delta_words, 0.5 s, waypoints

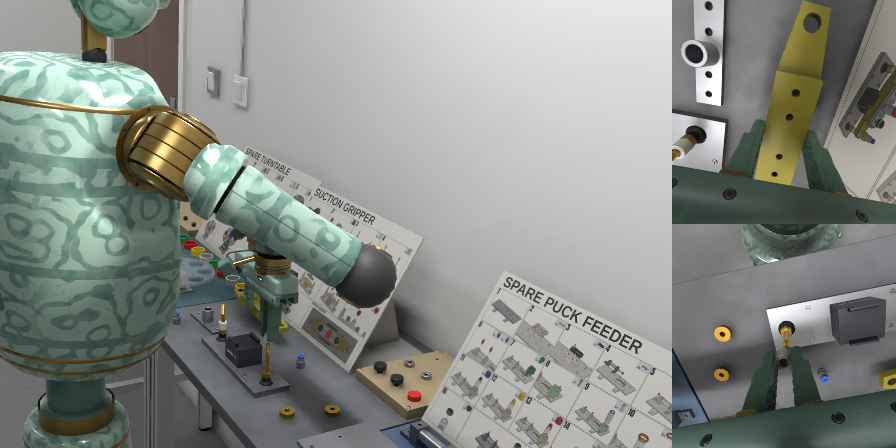R -76 625 1331, 0 100 -1, -55 1 84, 15. L -114 682 1599, 0 100 0, 86 0 51, 40. Base. Camera 741, 2 30 96, 100 -7 0

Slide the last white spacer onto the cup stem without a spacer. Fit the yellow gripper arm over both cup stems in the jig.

R left 2 down 2 away 4 cw 1 close 4 L near 1 ccw 1 close 8 B500500500
